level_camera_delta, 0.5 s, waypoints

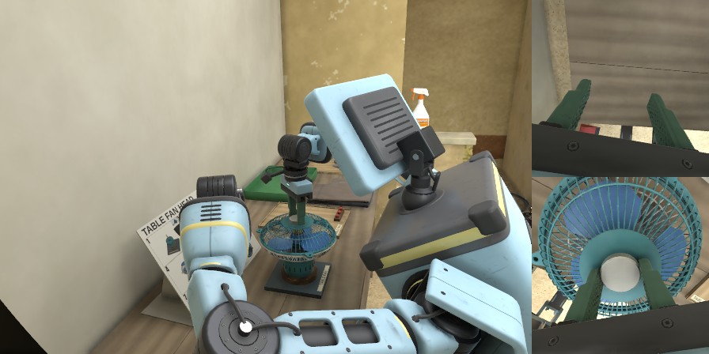R 61 484 1001, 0 100 0, -38 0 93, 43. L -105 470 658, 1 100 -1, 45 0 89, 66. Base. Camera 692, -2 33 94, 100 6 0

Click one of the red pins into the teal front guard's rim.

R500500500500500499511 B500500500
